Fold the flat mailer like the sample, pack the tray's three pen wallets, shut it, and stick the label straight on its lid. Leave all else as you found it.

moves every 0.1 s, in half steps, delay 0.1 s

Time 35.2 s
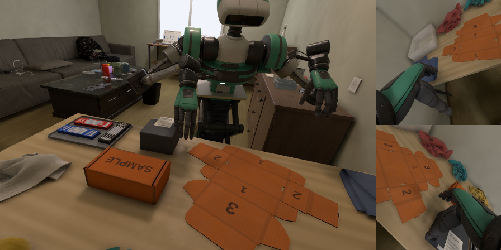C528 R506578398500600499500499400096t515488623i521606624m504606625r487607622l472604602e446563475 L617558416500600499499501600096t515512623i521394624m504394625r488393622l472396602e667564484

hold
R500492500 L500492500e502490503
R501474502e516498504 L501476502e506470506
R501458502498500501500e527492510 L499458503497500499500e507448512
R499458503e529488514 L499458503e506442515
R498470501500500500500e526488513 L501470502500500500500e506452515
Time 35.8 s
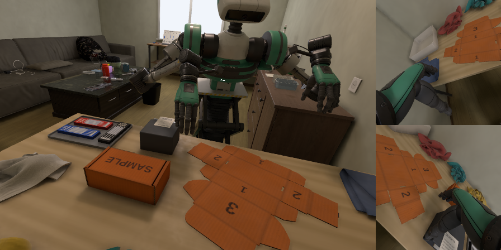C528 R506572398500600498500498400096t515488623i521606624m504606625r487607622l472604602e449562476 L617552416500600498499502600096t515512623i521394624m504394625r488393622l472396602e668558485

R500492500e524506509 L502490499503500501500e506472510
Re516512504
R501504497
hold
L498498501
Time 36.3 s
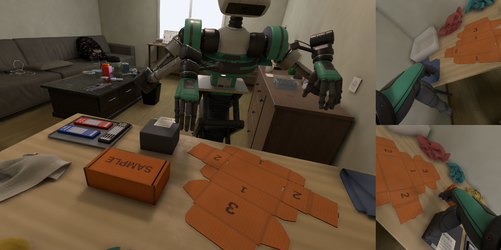C528 R506570398500600499500499400096t515488623i521606624m504606625r487607622l472604602e453562478 L617550416500600500499500600096t515512623i521394624m504394625r488393622l472396602e669552487

hold
hold
Li498500500m500512501r500507501l500501501
Li496500500m500543488r500533498l501518507
Li495500500m501559464r501562474l505549500
Li496500500m502546454r502556453l507563474
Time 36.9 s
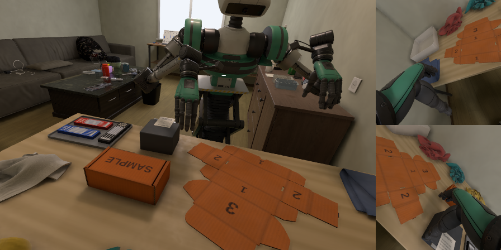C528 R506570398500600499500499400096t515488623i521606624m504606625r487607622l472604602e453562478 L617550416500600499499501600095t515512623i519394624m504409625r487403623l472399604e669552487

Lm502522464r501532449l505545454
Lm501505484r500508469l501518458
Lm501502493r501501491l500501478
Lm500500495r500500498l501500496
Lt499509496i507488495r501500497l501500498
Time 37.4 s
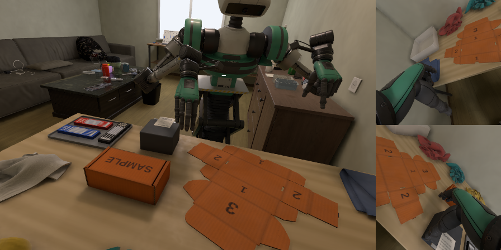C528 R506570398500600499500499400096t515488623i521606624m504606625r487607622l472604602e453562478 L617550416500600499499501600072t515512623i515395624m506456578r489460569l478461562e669552487

Lt498516493i507489496
Lt498517491i507489495
Li503489494r500500499
Li502490494
Lt500502499i501489493
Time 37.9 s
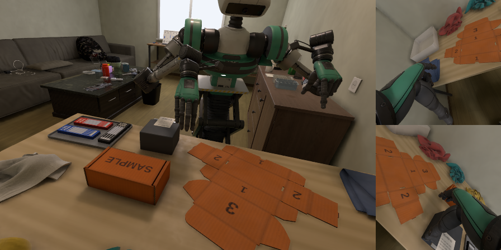C528 R506570398500600499500499400096t515488623i521606624m504606625r487607622l472604602e453562478 L617550416500600499499501600095t513529615i523381618m506456574r490460566l479461560e669552487

hold
hold
Li500499499
hold
hold
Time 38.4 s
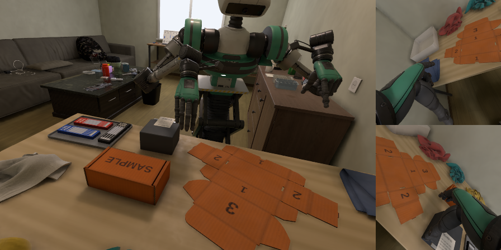C528 R506570398500600499500499400096t515488623i521606624m504606625r487607622l472604602e453562478 L617550416500600499499501600096t513530615i524371611m506456574r490460566l479461560e669552487

Rm500499500
Ri498500500m500488501r500494501l500499500
Ri496500500m500457488r500467498l502482507
Ri495500500m502442464r502438474l505451500
Ri496500500m502454454r502443453l507437475
Rm502478464r503467451l505454453
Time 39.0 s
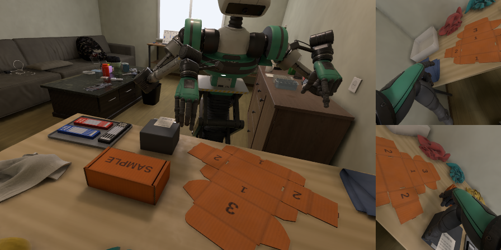C528 R506570398500600499500499400082t515488623i518606624m504565614r487572619l473585609e453562478 L617550416500600499499501600096t513530615i524371611m506456574r490460566l479461560e669552487

Rr502492470l503481460
Rm500498493r500499490l500499479
Rm500500495l501500496
Rt499491496i507512495r500500497l500501497
Rt498484493i507511496
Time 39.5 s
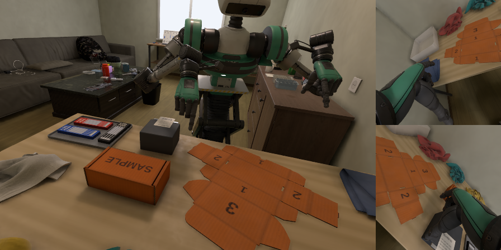C528 R506570398500600499500499400072t515488623i515605624m506543576r490540570l478538562e453562478 L617550416500600499499501600096t513530615i524371611m506456574r490460566l479461560e669552487

Rt498483491i507511495
Ri503511494
Ri502510494
Rt500498499i501511493
hold
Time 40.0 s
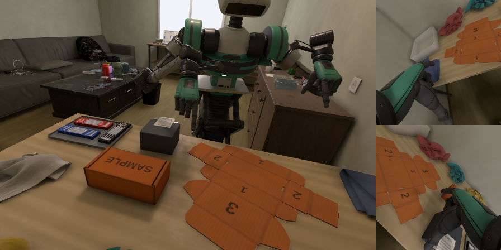C528 R506570398500600499500499400096t513470614i523623616m506544574r490540567l478539561e453562478 L617550416500600499499501600096t513530615i524371611m506456574r490460566l479461560e669552487

hold
Ri500501499
hold
hold
B501501496
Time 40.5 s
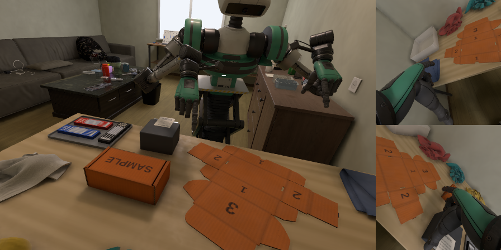C528 R506570398500600499500499400096t513470615i524629611m506544574r490540567l478539561e453562478 L617550416500600499499501600096t513530615i524371611m506456574r490460566l479461560e669552487

B503505484
B507510465
B510515448
B513518437
B513518436
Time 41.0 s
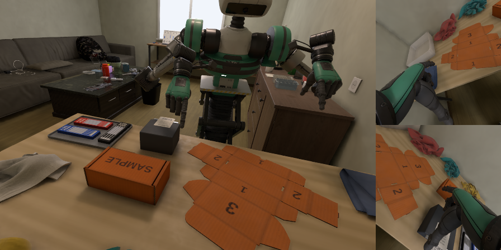C528 R497570401500600499490499401096t513470615i524629611m506544574r490540567l478539561e453562484 L609550407500600499510501599096t513530615i524371611m506456574r490460566l479461560e668552475

B512516442
B509512456
B505507475
hold
hold
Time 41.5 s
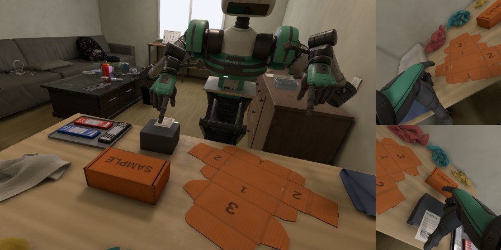C528 R484570406500600499474499403096t513470615i524629611m506544574r490540567l478539561e454562497 L597550395500600500525500597096t513530615i524371611m506456574r490460566l479461560e665552450

hold
hold
hold
hold
L500500496
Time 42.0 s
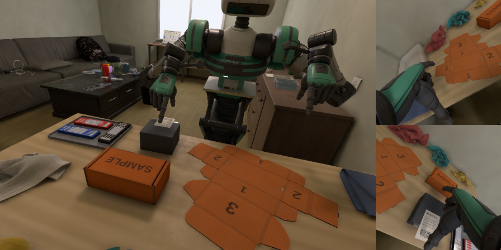C528 R485570407500600499475499403096t513470615i524629611m506544574r490540567l478539561e454562497 L597550395500600499525501597096t513530615i524371611m506456574r490460566l479461560e665552451

L499500487501502502500
L499500470502506503500e488508491
L500502456503508505500e478512485
L499506441503510505500e472514479
L495510431504512507500e466514476
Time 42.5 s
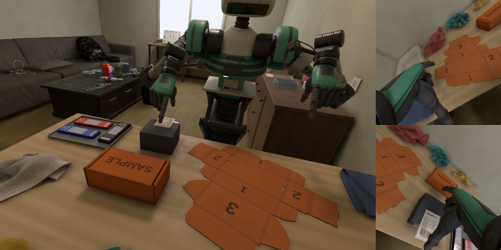C528 R485570407500600499475499403096t513470615i524629611m506544574r490540567l478539561e454562497 L597550389497600501529499596096t513530615i524371611m506456574r490460566l479461560e662553449

L494514421504516507500e459514473
L490518414502518508500e454514468
L486526411502520508500e449512467
L481534410502522508500e443512465
L474540409499526507500e441506465
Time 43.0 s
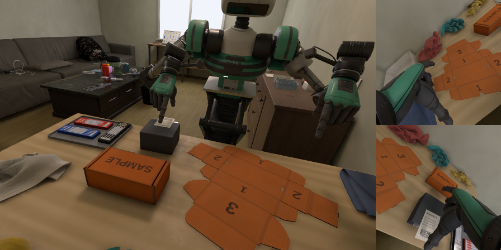C528 R485570407500600499475499403096t513470615i524629611m506544574r490540567l478539561e454562497 L594555368492599507544498590096t513530615i524371611m506456574r490460566l479461560e652556441

L465546414499526507500e438502464
L458548423497526506500e436498465
L451550431496528505500e436494468
L450554441495528503500e438492471
L447550452496526500500e440488472
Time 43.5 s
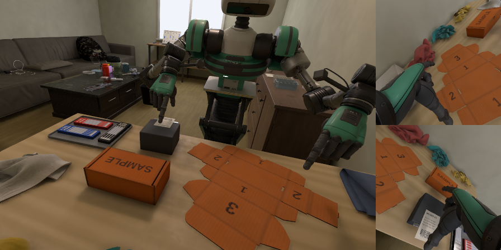C528 R485570407500600499475499403096t513470615i524629611m506544574r490540567l478539561e454562497 L583567348489599509564500577096t513530615i524371611m506456574r490460566l479461560e635556432

L448548461495524499500e445486476
L451542470495522499500e451486482
L458536478495518499500
L464528486495516499500
L473522490496512498500
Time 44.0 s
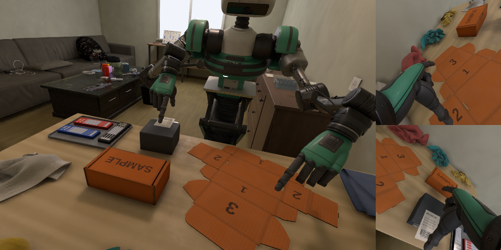C528 R484570407500600499475499403096t513470615i524629611m506544574r490540567l478539561e454562497 L571578340491599509578501563096t513530615i524371611m506456574r490460566l479461560e622552426

L483514494497508499500
L492506498
hold
hold
hold
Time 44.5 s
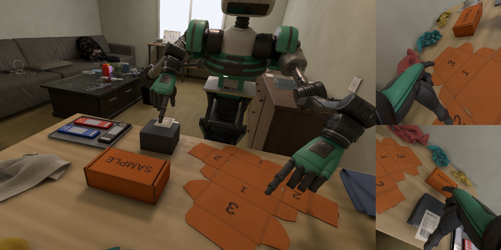C528 R485570407500600499475499403096t513470615i524629611m506544574r490540567l478539561e454562497 L568581339492599507581502559096t513530615i524371611m506456574r490460566l479461560e618550425

hold
R503500494499502498500
R510504478498504497500
R521508456498506492500e532516463
R537512435497506490500e550520446
R554516421499506489500e565520433
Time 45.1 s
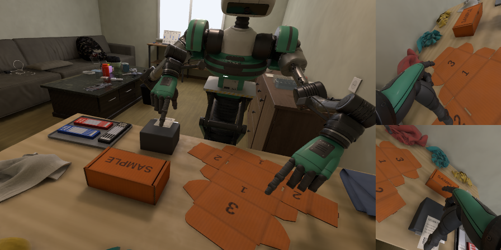C528 R487571401504600498472499404096t513470615i524629611m506544574r490540567l478539561e457564494 L568581339492599507581502559096t513530615i524371611m506456574r490460566l479461560e618550425

R573516410497506490500e577514424
R591514409497506490500e587508418
R607508414e593500422
R613500424e595490428
R611494437e589484438
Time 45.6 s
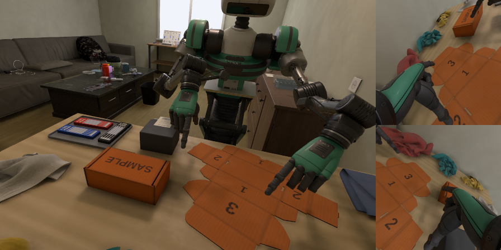C528 R509575378511599497468500405096t513470615i524629611m506544574r490540567l478539561e476567475 L568581339492599507581502559096t513530615i524371611m506456574r490460566l479461560e618551425

R599492451497498502500e574484453
R578492467497496502500e557486467
R549492481497498502500 L500498500
R521496493
R506498499498500501500
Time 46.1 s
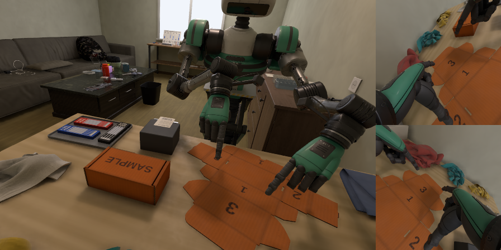C528 R528573369510599495469499405096t513470615i524629611m506544574r490540567l478539561e493562463 L568581339492599507581502559096t513530615i524371611m506456574r490460566l479461560e618550425

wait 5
R498500501
hold
hold
R499498503
hold
hold
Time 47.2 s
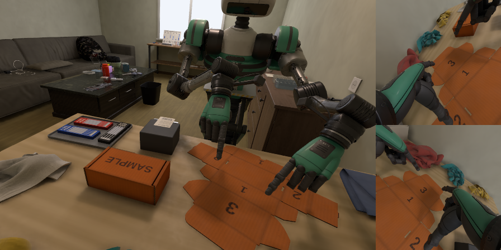C528 R528573369509599495469498405096t513470615i524629611m506544574r490540567l478539561e494562463 L568581339492599507581502559096t513530615i524371611m506456574r490460566l479461560e618550425

R502530499e484500504 L500520500
R502560499e468500509 L503542501
R500578500e466504513 L501556502
R499576498e481512515 L500552500
R500576500 L501552502
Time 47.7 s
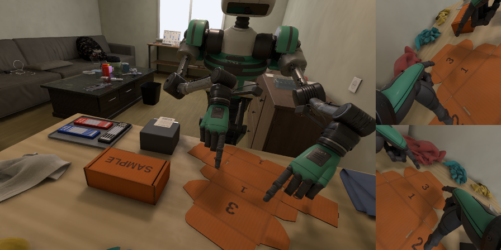C528 R528583369509599495469498405096t513470615i524629611m506544574r490540567l478539560e489563464 L568588339492599507581502559096t513530615i524371611m506456574r490460566l479461560e618552426

R500572500 L503550501
R501558502 L503544501
R501540502 L502534499
R501528502 L500526500
R500522500 L500524500
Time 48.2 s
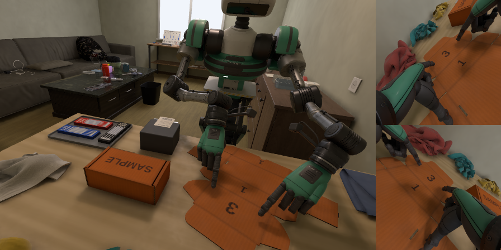C528 R528599368509599495469498405096t513470615i524629611m506544574r490540567l478539560e489567468 L568600339492599508581502559096t513530615i524371611m506456574r490460566l479461560e617555427

R500514500
Rt500499499 L501514502
Lt501500500
hold
Rt500501501 Lt502499501
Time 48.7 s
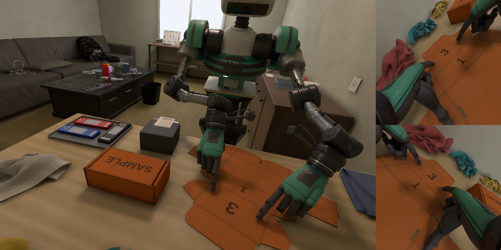C528 R528601368510599496469499405096t514468613i524629611m506544574r490540567l478539560e490567468 L568601339493599508581501559096t513532613i524371611m506456574r490460566l479461560e616554427

R501508502t500503502 Lt502497502
R501514502t501506504 L503514501t502495504
R499516503t501507504 L504516502t503494504
R500516504498498501500t501508505 L505516509499496503500t503492505
R500516509497494502500t501508505 L507518517498494504500
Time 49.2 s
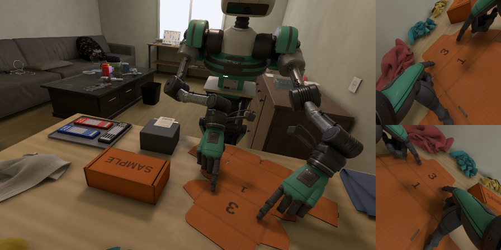C528 R528601368510599496469499405096t514468613i524629611m506544574r490540567l478539560e490567468 L568601339494599508581500559096t514531614i524371611m506456574r490460566l479461560e615554427

R502514512497492502500 L510518526498492504500t504495503
R505516520495488503500t499508505 L517518538498488504500t506498502
R507516524495486503500t498507504 L522518547500484504500t507499501
R510516529495482503500t497507504 L527516556500480504500
R513518532497480502500t497503501 L531516563499478505500t507498502
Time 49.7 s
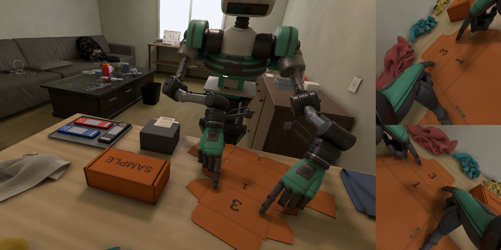C528 R529601371511599497477500403096t515471615i524629611m506544574r490540567l478539560e488568470 L571602345494600507576500565096t511531613i524371611m506456574r490460566l479461560e623562433

R520518535497478502500t497502501 L537514569499478505500t507497503
R527516535494478501500t497502501 L542514573499478505500t506496503
R532514537494478501500 L547514574499476503500
R537514537496478500500 L550516575499476503500t504496503
R540516535497478502500t502503502e489508518 L551514570498478504500
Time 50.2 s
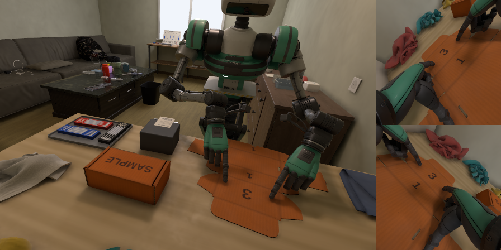C528 R535601379511599499495500400096t511469613i524629611m506544574r490540567l478539560e484570474 L581602361492600505563501578096t516533612i524371611m506456574r490460566l479461560e637573450

R541516532496480500500t504503502 L549514566498482504500t501495503
R539514528496484500500t506503502 L546514557498484504500t499494504
R537514525495488499500t507503503 L539514549499486503500t497494504e529512567
R530512520496490500500t508503503 L532514537498490501500t495493504
R521512513496492500500t509503503i500499501 L522514527497492502500t494494503
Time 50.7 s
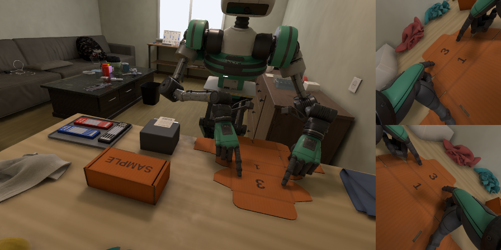C528 R543602386510599501510500401096t509467611i524629611m506544574r490540567l478539560e484571476 L592602375491599504550501586096t518533613i524371611m506456574r490460566l479461560e648576465

R513512506t510503503 L513516515t494495502
Lt494496502
R505512501i501498502 L505516504
Lt495496502
hold
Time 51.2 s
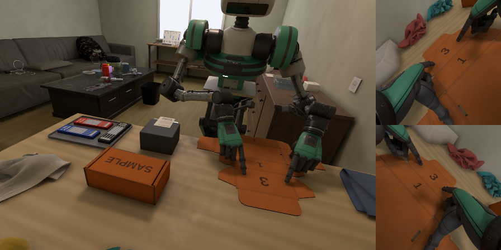C528 R546602388510599501515500401096t513466611i524629611m506544574r490540567l478539560e484571476 L595602379491599504546500589096t514531613i524371611m506456574r490460566l479461560e650577469

hold
R504514502
R504516502 Lt497496502
R505516504497504499500 L503514501497504502500
R504516507497508499500 L502514499497506502500t498495503
R505516509497510499500 L503514498497508502500
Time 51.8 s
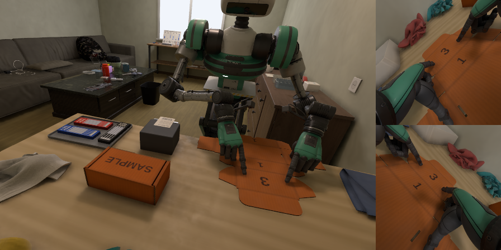C528 R546602388511599501515499401096t513466611i525628612m506544574r490540567l478539560e484571476 L595602379491600505546500589096t514532613i524371611m506456574r490460566l479461560e650577469

R505516509 L505514497496508505500t498494504
R506516506496506500500 Lt498493504
Lt497491505
hold
Lt495491505
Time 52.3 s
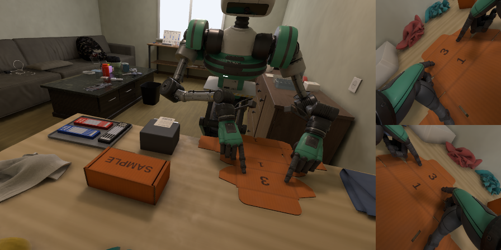C528 R547602389511599500511499401096t513466611i525628613m506544574r490540567l478539560e485572477 L596602379491599505550500587096t516533612i524371611m506456574r490460566l479461560e650576469

hold
R504504502t502501501i499501499 L502500499t499474512i491524513
R504484502t500499500i500501500 L502480499t499470513
R504466500t499500500 L502460508493502504500t500467513i494524512
R506454494494498497500t499501500i500499500 L501452527488502507500t500474508i497516506
R510456490493492495500t501509505i495490506 L503446554480502514500t500493502i499504501
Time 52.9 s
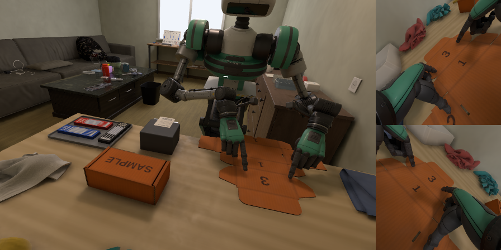C528 R548597389511599499511498401096t513467613i525628612m506544574r490540567l478539560e485572476 L596597379489599503550503586064t515505625i516395624m506456574r490460566l479461560e651576468

R516460484489488493500t501515508i492484509r500500499l501500499 L503450579474504519500t500508498i499499499e521508610
R520468479488486491500t501516509i492484509 L505458594470504524500t500514497i500496499e509508642
R521478476487486489500t501512506i495488506 L505468598468504525500i500495498e497500660
R520486475487486489500t501507503i498493503 L503480595468506525500e487484666
R522494474485484490500t501504502i499496502r500501500 L500492592468506525500e478466664
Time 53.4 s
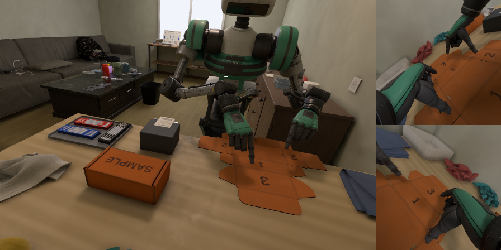C528 R552589384518598491521487403077t515485622i516609622m506544574r490540566l479539560e485570474 L597586399472594480549532581069t515511624i515396624m506456574r490460566l479461560e655576496

R524500473484484488500 L498500589468506525500t500501500e480446654
R526506469483482487500i499498501 L494504586468508525500e483430636
R524506470483484487500 L493506580470508524500e479428613
R521508472485486490500 L493508568472506523500e456448592
R516514479489490493500 L493514552471506526500e430482567
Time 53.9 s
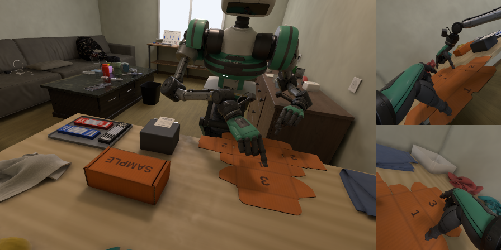C528 R558589376528594482532473409072t515488623i515605624m506544574r490540566l479539560e486570473 L595585418453579460545560566072t515512623i515395623m506456574r490460566l479461560e651563533

R508514486 L491516537469508527500e429504541
R504520495496498498500 L493524525468508525500e438520512
R503524498 L495534515470508524500e456528495
R502528499 L493536504475506521500e477532481
R502524499 L489532493483504514500e501528474
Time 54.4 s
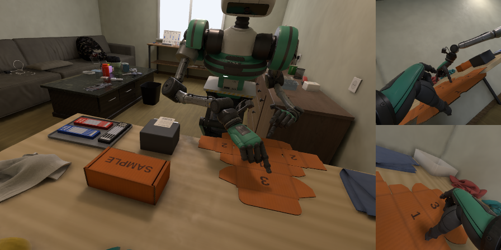C528 R561593373533592478535467413072t515487623i515604624m506544574r490540566l479539560e487570473 L593590427435552445532585543071t515512623i515395623m506456574r490460566l479461560e635563542

R501528502 L486520480491504508500e522522469
Rt499502500 L487506468497502502500e529516470
L489480469e527506478
Rt500502501 L494452478e526494492
L496426481e531488498
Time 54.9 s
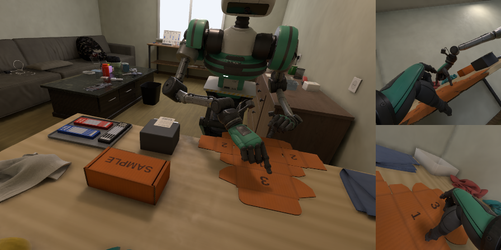C528 R561593373532593480536469412072t515487622i515604624m506544574r490540566l479539560e488570472 L590590422431545443528589537073t516513623i515395623m506456574r490460566l479461560e639568535

R498526501 L495414475e534490492
L494410465e536498479
L491412457t498496501e544504464
L492426454
L491440457t498495501
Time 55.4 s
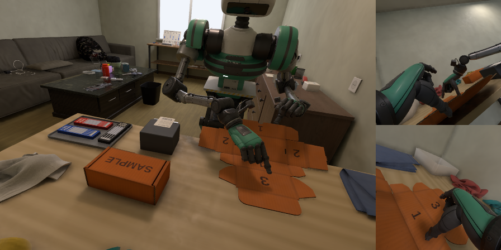C528 R561594373532593480536469412071t515488623i515604624m506544574r490540566l479539560e488570472 L589569415432546444529588537074t516515622i515395623m506456574r490460566l479461560e648566531

L494456465t499495502
L495472475
L500496491t500496501
L503520514
L506544531
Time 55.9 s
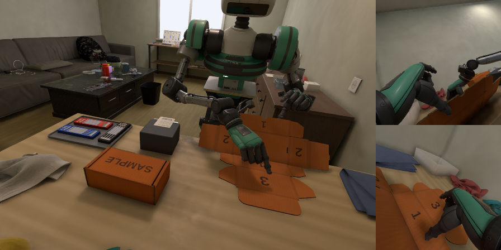C528 R561594373532593480536469412071t515488623i515604624m506544574r490540566l479539560e488570472 L587562409431546443528589537071t515511623i515395623m506456574r490460566l479461560e656567522

L508564542e445496557
R498516501 L508582542e446494551
R498500501t499502500 L507592537t499500499e455496537
R501486506496504498500 L505594529t499503498e462504522
R502472512496510498500 L503588521t499506497
